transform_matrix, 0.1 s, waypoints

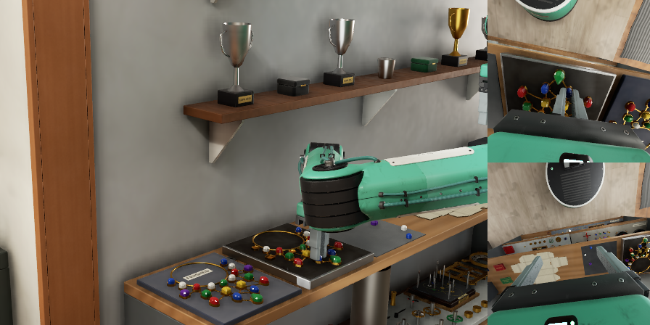R 402 -135 313, 0 0 -100, 0 100 0, 110. L 565 285 41, 1 0 -100, -1 100 0, 12. Camera -387 1483 671, 68 -68 -27, -71 -71 2
right matrix: -1.000 0.001 -0.001 0.402 0.001 1.000 -0.002 -0.135 0.001 -0.002 -1.000 0.313; gripper: 0.110
left matrix: -1.000 -0.010 0.006 0.565 -0.010 1.000 0.004 0.285 -0.006 0.004 -1.000 0.041; gripper: 0.012

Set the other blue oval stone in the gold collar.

right matrix: -1.000 0.001 -0.001 0.402 0.001 1.000 -0.001 -0.135 0.001 -0.001 -1.000 0.313
left matrix: -1.000 -0.009 0.005 0.565 -0.009 1.000 0.002 0.285 -0.005 0.002 -1.000 0.040; gripper: 0.014
